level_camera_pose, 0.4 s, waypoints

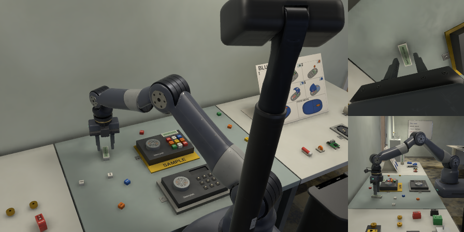R -230 826 1043, 0 100 0, 97 0 26, 42. Base. Camera 869, 3 54 84, 100 -5 0
R443706511500600500597500526042 B500500500

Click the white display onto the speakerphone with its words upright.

R442711511501600500597499524042
